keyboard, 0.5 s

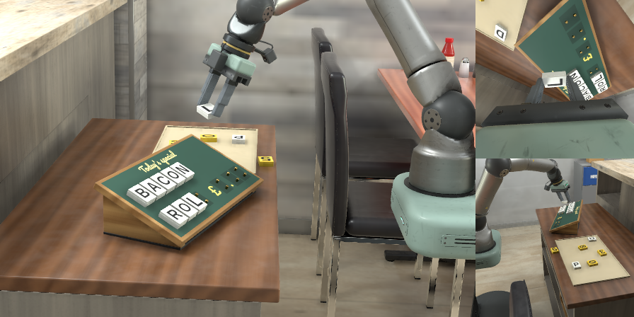R -45 390 1623, -39 92 -8, 58 18 -79, 43. Camera 590, 1 30 96, 100 -3 0

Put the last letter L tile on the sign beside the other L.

> d17 f34 s118 i2 q21 j10 x9
